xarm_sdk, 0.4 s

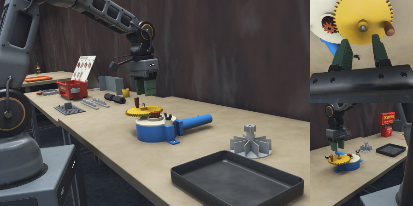R 426 219 136, 1 0 -100, -49 87 0, 39. Base. Camera 353 -709 279, 10 98 -20, 99 -12 -8
arm.set_servo_cartesian([426.4, 219.4, 135.9, -179.8, 0.5, -150.7])
arm.set_gripper_position(353)
base.move(0.0, 0.0, 0.0)

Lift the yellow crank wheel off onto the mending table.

arm.set_servo_cartesian([408.3, 215.8, 130.3, -179.8, -0.1, -156.0])
base.move(0.1, 0.0, 0.0)
